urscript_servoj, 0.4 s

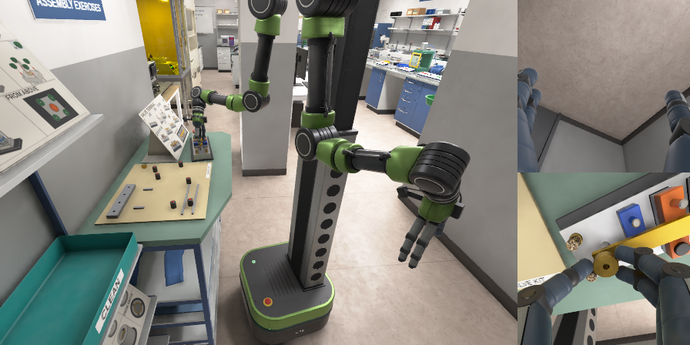R joints 47 1 90 38 -108 70, 373 -439 100, 1 0 -100, -35 -94 0, 22, tips 0 -20 145, 12 20 147, -12 19 145. L joints 100 0 110 -44 -108 -94, -59 576 210, -4 6 -100, -95 -33 2, 126, tips 0 75 145, 12 -74 147, -12 -74 147. Torso joints 834. Base. Camera 447 871 649, -26 -82 -51, -96 29 2
servoj([0.8179, 0.0226, 1.5774, 0.6547, -1.8793, 1.2249]) # right
rq_move(210) # right
set_thumb([0.000, -0.020, 0.145]) # right
set_index([0.012, 0.020, 0.147]) # right
set_middle([-0.012, 0.019, 0.145]) # right
servoj([1.7436, -0.0059, 1.9222, -0.7635, -1.8781, -1.6431]) # left
rq_move(0) # left
set_thumb([0.000, 0.075, 0.145]) # left
set_index([0.012, -0.074, 0.147]) # left
set_middle([-0.012, -0.074, 0.147]) # left
set_torso([0.834])
set_base([0.000, 0.000, 0.0000])

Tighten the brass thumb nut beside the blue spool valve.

servoj([0.8173, 0.0226, 1.5782, 0.6544, -1.8759, 1.2401]) # right
rq_move(219) # right
set_thumb([0.000, -0.017, 0.146]) # right
set_index([0.012, 0.015, 0.147]) # right
set_middle([-0.012, 0.017, 0.147]) # right
set_base([0.000, 0.000, -0.0002])
